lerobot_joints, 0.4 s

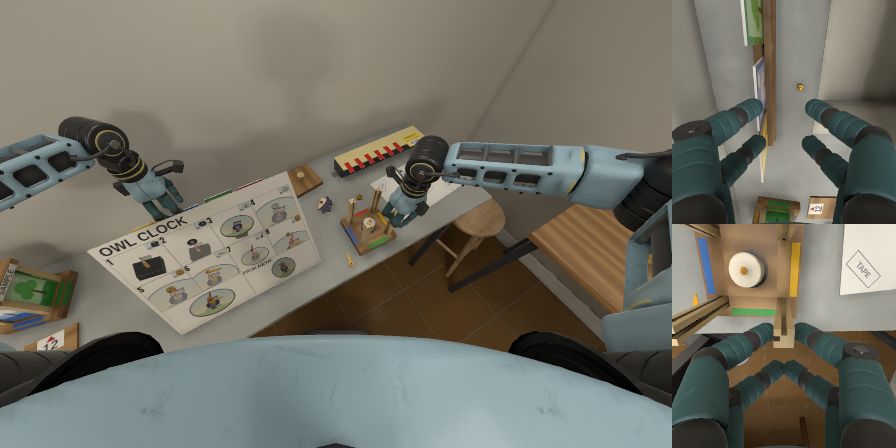R joints 87 47 -107 108 -100 72 -56, 441 -174 141, 2 -1 -100, 49 -87 2, 12, tips 19 -14 131, 19 14 131, -19 7 129, -19 -7 129. L joints 92 77 -105 95 -91 76 -131, 451 430 175, 0 0 -100, -86 -50 0, 34, tips 19 25 131, 19 -25 131, -19 -24 131, -19 25 131. Torso joints 786. Base. Head 0 60. Camera 120 1 669, 50 0 -87, 0 -100 0
{"right_j1.pos": 87.4, "right_j2.pos": 46.9, "right_j3.pos": -107.1, "right_j4.pos": 108.4, "right_j5.pos": -99.6, "right_j6.pos": 72.4, "right_j7.pos": -55.8, "right_grip.pos": 11, "right_thumb_x.pos": 18.6, "right_thumb_y.pos": -14.3, "right_thumb_z.pos": 131.1, "right_index_x.pos": 18.6, "right_index_y.pos": 14.4, "right_index_z.pos": 131.2, "right_middle_x.pos": -18.6, "right_middle_y.pos": 6.8, "right_middle_z.pos": 128.7, "right_ring_x.pos": -18.6, "right_ring_y.pos": -6.8, "right_ring_z.pos": 128.9, "left_j1.pos": 91.6, "left_j2.pos": 76.8, "left_j3.pos": -105.3, "left_j4.pos": 95.3, "left_j5.pos": -90.9, "left_j6.pos": 76.3, "left_j7.pos": -131.3, "left_grip.pos": 31, "left_thumb_x.pos": 18.6, "left_thumb_y.pos": 25.2, "left_thumb_z.pos": 130.8, "left_index_x.pos": 18.6, "left_index_y.pos": -25.5, "left_index_z.pos": 131.1, "left_middle_x.pos": -18.6, "left_middle_y.pos": -24.5, "left_middle_z.pos": 131.0, "left_ring_x.pos": -18.6, "left_ring_y.pos": 24.7, "left_ring_z.pos": 130.7, "t1.pos": 786.1, "forward.pos": 0.0, "left.pos": 0.0, "turn_left.pos": 0.0, "pan.pos": 0.0, "tilt.pos": 60.1}

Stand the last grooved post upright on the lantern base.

{"right_j1.pos": 90.4, "right_j2.pos": 48.7, "right_j3.pos": -105.1, "right_j4.pos": 111.0, "right_j5.pos": -96.8, "right_j6.pos": 75.8, "right_j7.pos": -56.2, "right_grip.pos": 51, "right_thumb_x.pos": 18.6, "right_thumb_y.pos": -38.8, "right_thumb_z.pos": 131.1, "right_index_x.pos": 18.6, "right_index_y.pos": 38.5, "right_index_z.pos": 131.2, "right_middle_x.pos": -18.6, "right_middle_y.pos": 35.9, "right_middle_z.pos": 130.6, "right_ring_x.pos": -18.6, "right_ring_y.pos": -35.8, "right_ring_z.pos": 130.8, "left_j1.pos": 90.5, "left_j2.pos": 81.8, "left_j3.pos": -103.8, "left_j4.pos": 86.9, "left_j5.pos": -89.3, "left_j6.pos": 76.7, "left_j7.pos": -144.7, "left_grip.pos": 32, "left_thumb_x.pos": 18.6, "left_thumb_y.pos": 26.0, "left_thumb_z.pos": 130.8, "left_index_x.pos": 18.6, "left_index_y.pos": -25.6, "left_index_z.pos": 131.0, "left_middle_x.pos": -18.6, "left_middle_y.pos": -24.2, "left_middle_z.pos": 130.7, "left_ring_x.pos": -18.6, "left_ring_y.pos": 24.5, "left_ring_z.pos": 130.8, "t1.pos": 786.1, "forward.pos": 0.0, "left.pos": 0.0, "turn_left.pos": 0.0, "pan.pos": 0.0, "tilt.pos": 60.1}
